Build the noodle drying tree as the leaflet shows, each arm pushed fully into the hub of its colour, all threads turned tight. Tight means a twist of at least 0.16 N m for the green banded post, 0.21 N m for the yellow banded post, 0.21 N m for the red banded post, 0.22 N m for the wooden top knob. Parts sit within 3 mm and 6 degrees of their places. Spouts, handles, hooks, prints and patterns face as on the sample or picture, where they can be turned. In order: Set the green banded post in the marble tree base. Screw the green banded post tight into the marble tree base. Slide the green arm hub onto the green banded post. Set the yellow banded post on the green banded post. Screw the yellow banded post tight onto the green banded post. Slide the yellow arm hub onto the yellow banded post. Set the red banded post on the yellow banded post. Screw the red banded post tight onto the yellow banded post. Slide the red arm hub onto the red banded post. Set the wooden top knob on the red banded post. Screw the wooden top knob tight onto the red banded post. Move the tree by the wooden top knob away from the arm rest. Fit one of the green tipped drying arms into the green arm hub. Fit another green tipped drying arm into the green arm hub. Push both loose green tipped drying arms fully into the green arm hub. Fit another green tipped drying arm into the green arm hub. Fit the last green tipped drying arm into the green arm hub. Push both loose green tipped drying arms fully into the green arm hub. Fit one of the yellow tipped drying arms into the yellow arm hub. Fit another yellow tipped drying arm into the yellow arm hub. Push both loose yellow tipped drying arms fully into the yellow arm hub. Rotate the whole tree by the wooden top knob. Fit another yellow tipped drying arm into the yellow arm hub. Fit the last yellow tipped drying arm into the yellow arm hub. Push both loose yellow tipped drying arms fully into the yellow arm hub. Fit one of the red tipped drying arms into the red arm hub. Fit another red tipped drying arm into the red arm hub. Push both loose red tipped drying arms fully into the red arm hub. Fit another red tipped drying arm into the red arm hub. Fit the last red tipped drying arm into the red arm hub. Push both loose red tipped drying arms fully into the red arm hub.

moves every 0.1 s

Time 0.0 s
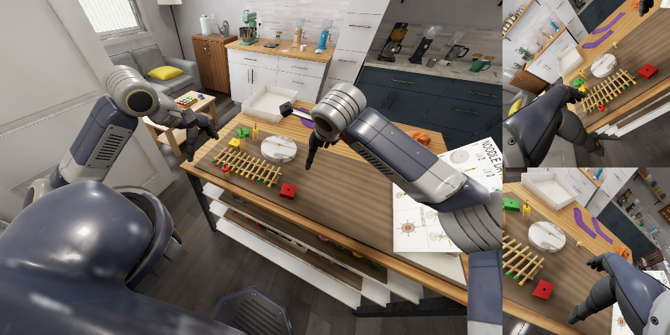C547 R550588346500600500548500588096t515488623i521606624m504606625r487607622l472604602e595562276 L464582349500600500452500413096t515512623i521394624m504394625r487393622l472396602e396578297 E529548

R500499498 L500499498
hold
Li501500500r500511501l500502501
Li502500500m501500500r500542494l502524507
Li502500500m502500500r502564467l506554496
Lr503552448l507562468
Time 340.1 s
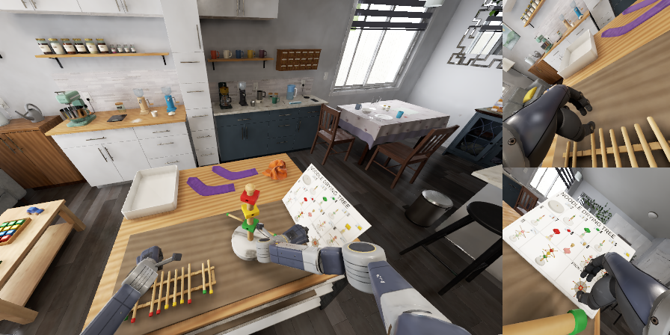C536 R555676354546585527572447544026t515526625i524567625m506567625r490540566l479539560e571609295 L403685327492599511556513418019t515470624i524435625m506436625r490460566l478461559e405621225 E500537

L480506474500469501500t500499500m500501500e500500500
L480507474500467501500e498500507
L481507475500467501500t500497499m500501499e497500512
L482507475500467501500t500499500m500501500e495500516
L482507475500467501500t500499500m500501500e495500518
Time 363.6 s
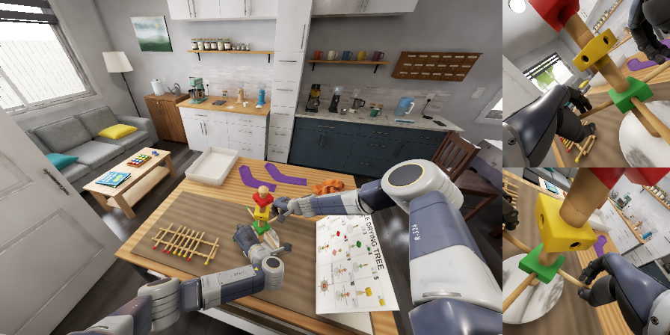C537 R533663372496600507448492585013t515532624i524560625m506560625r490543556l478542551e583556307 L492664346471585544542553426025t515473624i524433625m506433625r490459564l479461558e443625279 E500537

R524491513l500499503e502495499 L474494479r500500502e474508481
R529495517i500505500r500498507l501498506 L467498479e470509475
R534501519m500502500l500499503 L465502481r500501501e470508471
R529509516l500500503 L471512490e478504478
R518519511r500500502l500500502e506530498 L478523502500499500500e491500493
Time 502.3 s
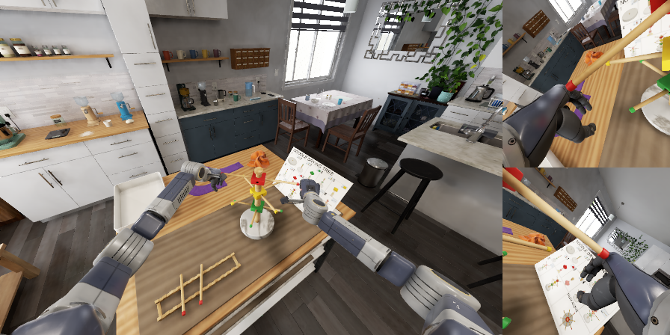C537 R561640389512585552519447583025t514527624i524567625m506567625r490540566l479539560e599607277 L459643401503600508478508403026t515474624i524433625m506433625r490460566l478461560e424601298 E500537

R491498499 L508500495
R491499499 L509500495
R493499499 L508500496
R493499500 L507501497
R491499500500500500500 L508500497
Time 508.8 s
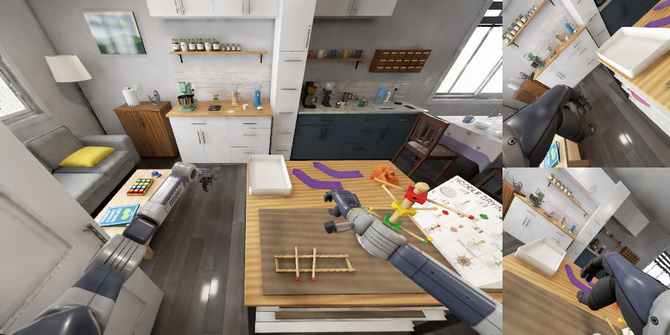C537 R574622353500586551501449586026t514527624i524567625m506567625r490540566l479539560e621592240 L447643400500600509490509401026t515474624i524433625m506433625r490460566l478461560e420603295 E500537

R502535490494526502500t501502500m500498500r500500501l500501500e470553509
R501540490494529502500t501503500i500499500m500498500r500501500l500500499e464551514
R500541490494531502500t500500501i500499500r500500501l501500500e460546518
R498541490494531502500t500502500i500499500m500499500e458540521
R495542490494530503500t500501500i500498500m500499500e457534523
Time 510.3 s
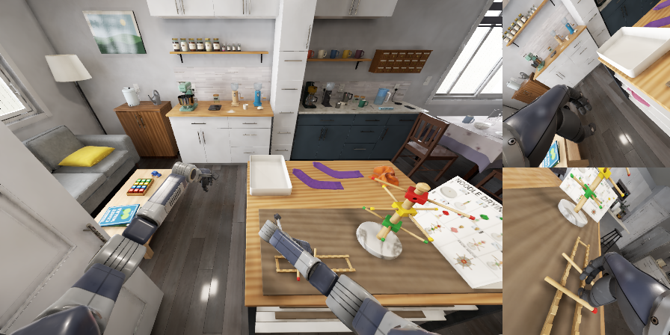C537 R555690336518598492598481488014t515533624i524561625m506561625r490540567l479539559e562625279 L447643400501600509490509401026t515474624i524433625m506433625r490460566l478461560e420603295 E500537

R492510496499508502500i500499500
R498502498
L501499498
hold
hold
hold
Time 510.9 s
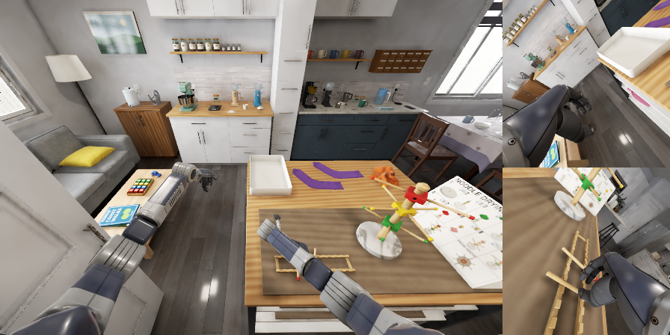C537 R553691335516598490597483484013t515533624i524561625m506561625r490540567l479539559e558623281 L447643400501600509490509401026t515474624i524433625m506433625r490460566l478461560e420603295 E500537

R500507499501499500500
R499515500
R500517500
R500515500
R500509499
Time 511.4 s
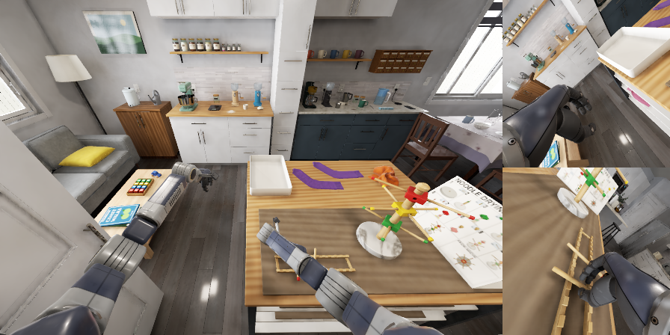C537 R553698336516598491597483485013t515533624i524561625m506561625r490540567l479539559e555623282 L447643400501600509490509401026t515474624i524433625m506433625r490460566l478461560e420603295 E500537

hold
hold
R501499498t500504500i500497500m500496500
Ri500496500m500495500
Rt500504500i500496500m500495500
Rt500499500i500495500m500499500
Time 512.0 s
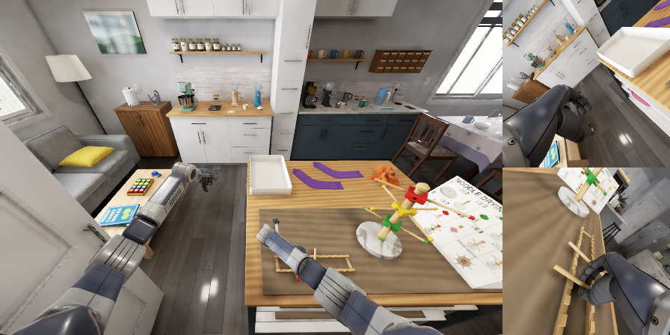C537 R553699336516598491597483485008t515535625i524558626m506558626r490540567l479539559e555623283 L447643400501600509490509401026t515474624i524433625m506433625r490460566l478461560e420603295 E500537

Rt501504499i499499499m500499499r500500499
Rt501509497i499497498m500497498r500500497l500501498
Rt501513496i499496498m500495498l500500497
Rt501511496r500500497
Rr500500497l501500498
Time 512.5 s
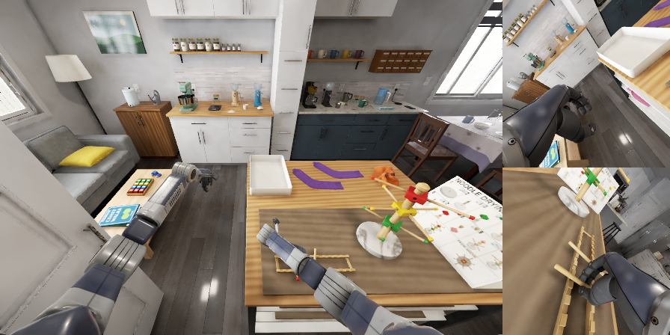C537 R553699336516598491597483485006t515537624i524558625m507557625r490540564l479539557e555623282 L447643400501600509490509401026t515474624i524433625m506433625r490460566l478461560e420603295 E500537

Rt501510497i499495498r500500497l501501498
Rm499494497r500500497l501501498
hold
Rr500500497l500500498
hold
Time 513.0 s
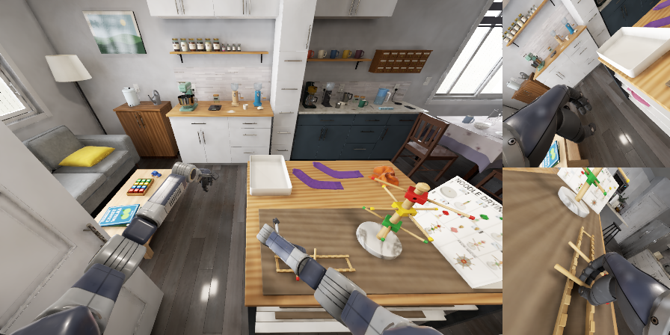C537 R553699336516598491597483485006t515536624i524557625m506557625r490540560l479540554e555623282 L447643400501600509490509401026t515474624i524433625m506433625r490460566l478461560e420603295 E500537

Rm500496498r500501497l500500498
hold
R501500498
Rm500495498r499501499l500501499
hold
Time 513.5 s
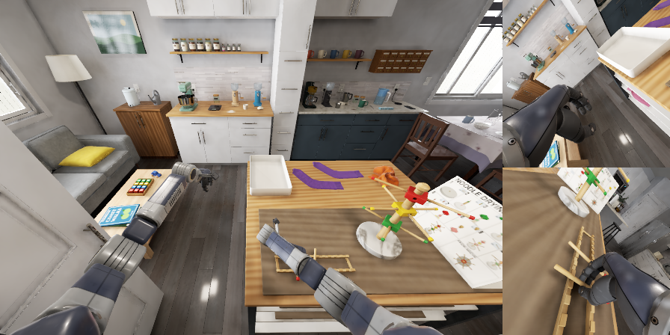C537 R553699336516598491597483485006t515537624i524557625m506557625r490541557l479540552e555623282 L447643400501600509490509401026t515474624i524433625m506433625r490460566l478461560e420603295 E500537

hold
R501488498r500502499l500501499 L492499499
R500477499500499500500 L483499499
R497472502500496500500 L476499498
R494469506500492500500 L473499498
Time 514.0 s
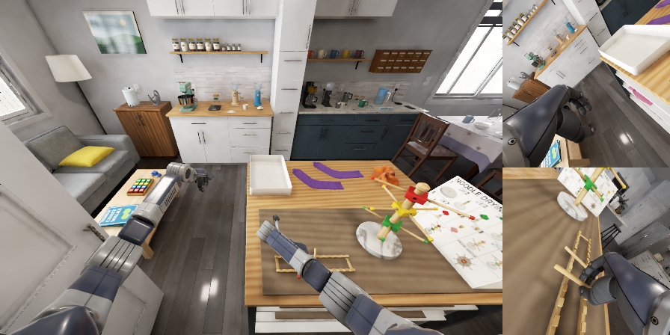C537 R552691336516598492598483488006t515537624i524557625m507557625r490543556l478542551e558624281 L440643400501600509490509401026t515474624i524433625m506433625r490460566l478461560e418603294 E500537

R488462514500484500500 L474499498
R481456520500477500500e509493509 L481499499
R479452523500473500500e510490513 L491499499
R479451524500472500500e509488514
R479450524500472500500e508486516 L501499498
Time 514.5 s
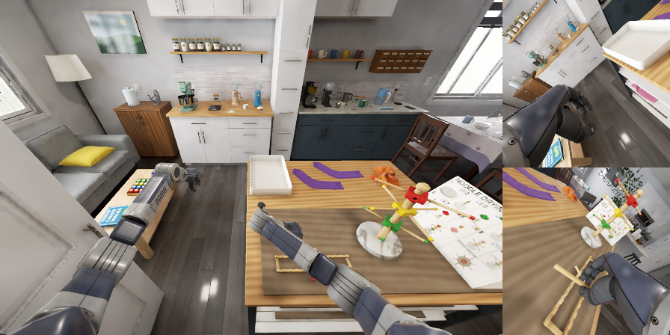C537 R543667348518598499594483529006t515537624i524557625m507557625r490543556l478542551e564620285 L432643400501600509490509401026t515474624i524433625m506433625r490460566l478461560e416603293 E500537

R479450524500473500500e508484517
R479450524501472500500e508482518 L501499498
R479450524501472500500e508480518
R478451524500472500500e507478519
R479451524500472500500e507476519
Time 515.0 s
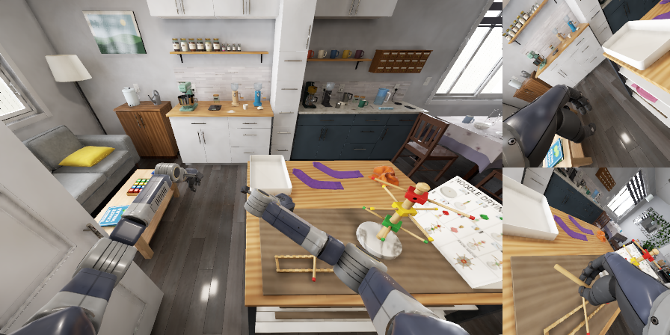C537 R530640362516598508566483573006t515537624i524557625m507557625r490543556l478542551e568610294 L432643400501600509490509401026t515474624i524433625m506433625r490460566l478461560e416603293 E500537

R479450524500472500500e506475518
R479450524500472500500e505473517
R479450523501472500500e504472516
R480450523501473501500e503472515
R481453522500474501500e501473514
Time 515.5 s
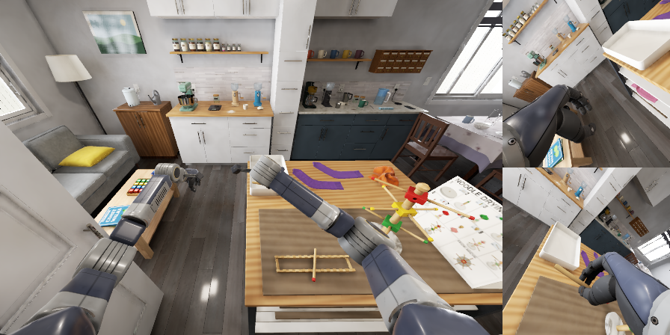C537 R519615375511598515525482595006t515537624i524557625m507557625r490543556l478542551e571595303 L432643400501600509490509401026t515474624i524433625m506433625r490460566l478461560e416603293 E500537

R482457521500476500500e498474513
R486466516501481500500e497478510
R491476511501487501500
R496487505500493501500
hold
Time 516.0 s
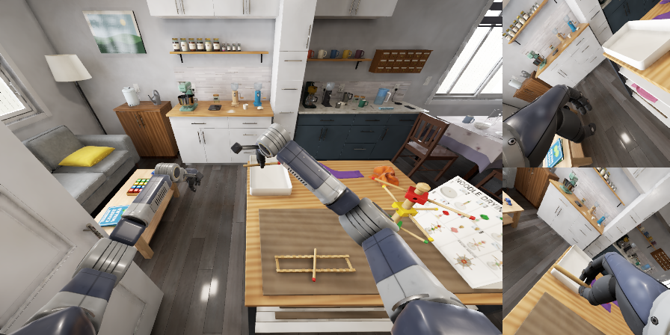C537 R511596384505598518489483598006t515537624i524557625m507557625r490543556l478542551e570585308 L432643400501600509490509401026t515474624i524433625m506433625r490460566l478461560e416603292 E500537

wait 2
R502500499501500500500
hold
L501499498
hold
L501500498
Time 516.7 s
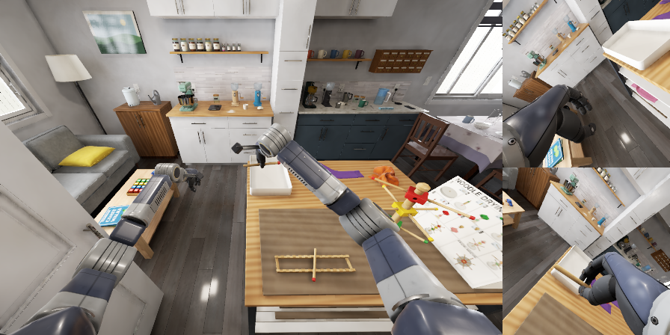C537 R511597385504598519489482598006t515537624i524557625m507557625r490543556l478542551e570585308 L432643400501600509490509401026t515474624i524433625m506433625r490460566l479461560e416603292 E500537

R500499498
hold
hold
B500498501
B499493501
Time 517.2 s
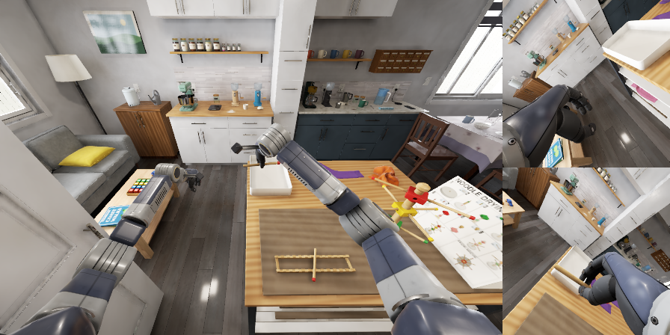C537 R511596385505598519489482598006t515537624i524557625m507557625r490543556l478542551e570585308 L432643400501600509490509401026t515474624i524433625m506433625r490460566l478461560e416603292 E500537

B499488502
B499483502
B498478503
B498473504
B498469505
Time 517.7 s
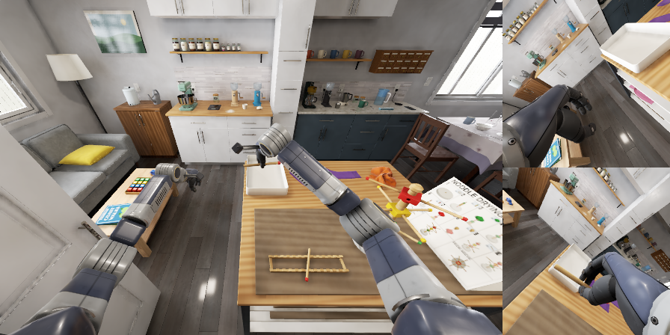C537 R511596385505598519489482598006t515537624i524557625m507557625r490543556l478542551e571585308 L432643400501600509490509401026t515474624i524433625m506433625r490460566l478461560e416603292 E500537

B497465505
B496461505
L501498498 B496456506
B497452507
B496449508
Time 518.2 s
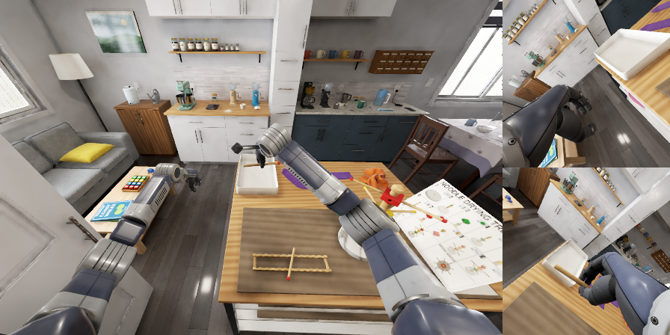C537 R511596385505598519489482598006t515537624i524557625m507557625r490543556l478542551e571585308 L432643400501600509490509401026t515474624i524433625m506433625r490460566l478461560e417603293 E500537

B496446508
B496443508
B496440509
B495437509
B495435509
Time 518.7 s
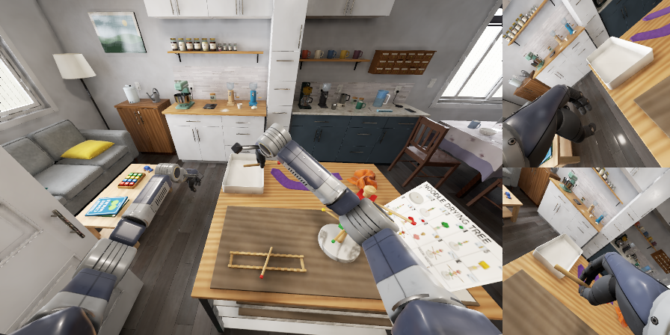C537 R511597385505598519489482598006t515537624i524557625m507557625r490543556l478542551e571585308 L432643400501600509490509401026t515474624i524433625m506433625r490460566l478461560e416603292 E500537

B495434510
B495432510
B495431510
B495430510
B495430510
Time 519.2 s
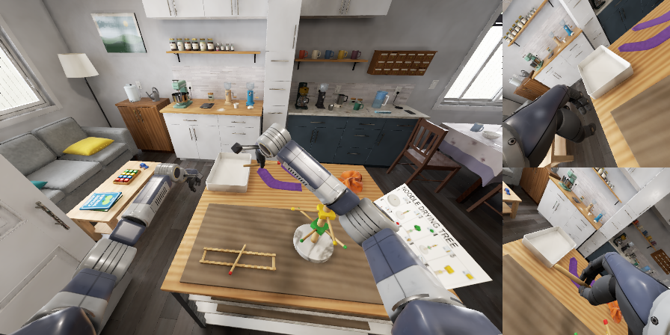C537 R511596385505598519489482598006t515537624i524557625m507557625r490543556l478542551e570585308 L432643400501600509490509401026t515474624i524433625m506433625r490460566l479461560e416603293 E500537

B495429510
B495430510
B494430510
B494431510
Rt500510497i499496499 B495432510
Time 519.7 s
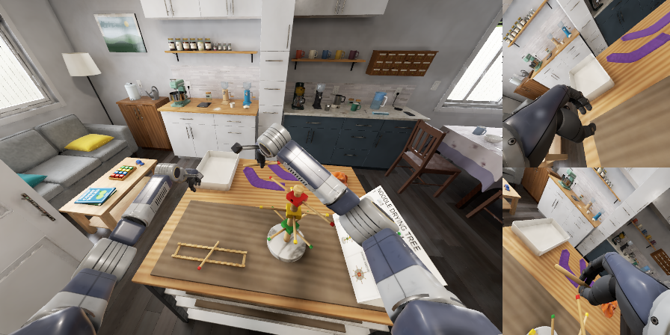C537 R511596385504598519489482598006t515537624i524557625m507557625r490543556l478542551e570585308 L432643400501600509490509401026t515474624i524433625m506433625r490460566l478461560e415603292 E500537

B496434510
B496436510
B495439509
B495441508
B496444508
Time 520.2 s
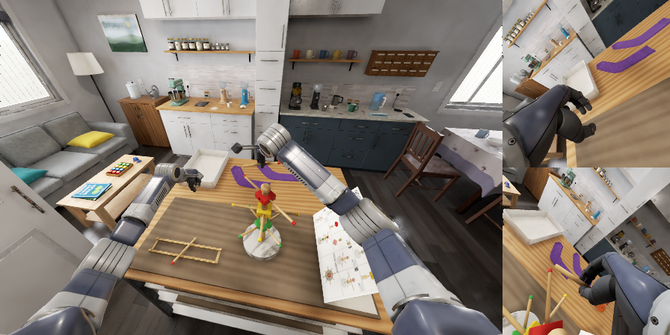C537 R511597385504598519489482598006t515537624i523558625m507557625r490543556l478542551e572585308 L432643400500600509490509401026t515474624i524433625m506433625r490460566l478461560e418603292 E500537

B496447508
B496450507
B496454507
B497458506
B497462506
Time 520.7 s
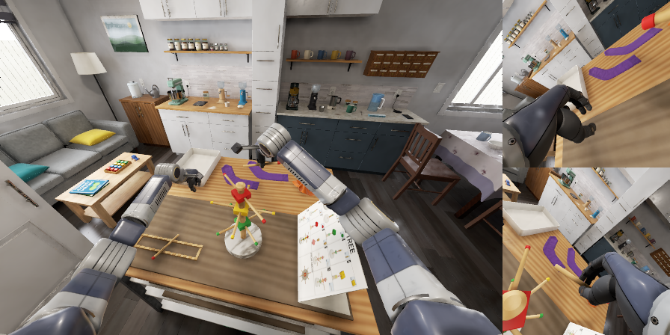C537 R511596385504598519489482598006t515537624i523558625m507557625r490543556l478542551e569585308 L432643400500600509490509401026t515474624i524433625m506433625r490460566l479461560e415603293 E500537

B498466505
B498471504
B498475503
B498480503
B499485503
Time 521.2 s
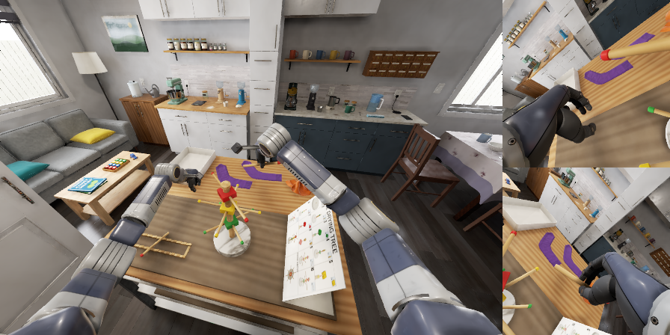C537 R511597385504598519489482598006t515537624i523558625m507557625r490543556l478542551e569585308 L432643400500600509490509401026t515474624i524433625m506433625r490460566l479461560e415603292 E500537

B499490502
B499495501
hold
hold
hold
